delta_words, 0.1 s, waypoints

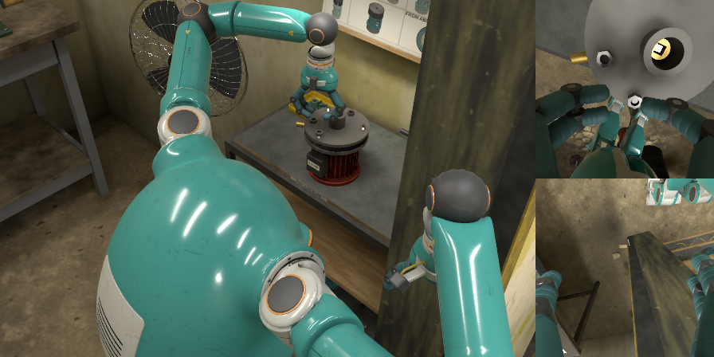R 218 724 508, 0 100 0, -53 0 85, 126, tips 0 -75 146, 12 74 147, -12 74 147. L 98 823 1150, -1 100 0, 89 1 -46, 27, tips 0 23 130, 12 -22 131, -12 -22 131. Base. Camera 1024, -2 66 75, 100 3 0

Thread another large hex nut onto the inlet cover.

R right 0 L left 2 up 1 away 10 ccw 25 open 1t500500500i500499500m500500500 B500501500
